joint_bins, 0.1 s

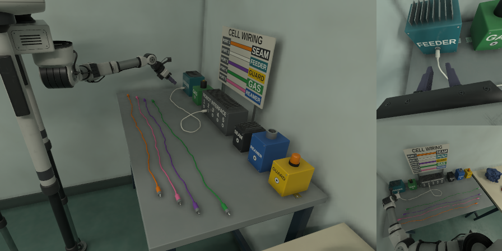R joints -69 74 78 69 105 51 7, 912 351 98, 70 -4 -72, -5 -100 0, 32. Torso joints 687. Base. Camera 190 -971 583, 48 74 -48, 85 -53 3

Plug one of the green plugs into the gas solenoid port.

123 128 132 143 147 132 97 73 128 128 128 128
